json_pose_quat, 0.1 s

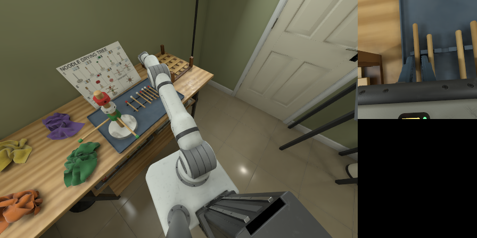R 708 -124 27, -45 -30 -84, -36 92 -14, 16. Base. Camera -14 117 673, 48 -26 -84, -47 -88 0
{"arm": {"position": [0.708, -0.124, 0.027], "rotation": [0.257, 0.158, -0.946, 0.118], "gripper": 0.016}, "base": [0.000, 0.000, 0.000]}

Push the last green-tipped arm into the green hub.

{"arm": {"position": [0.708, -0.124, 0.026]}}
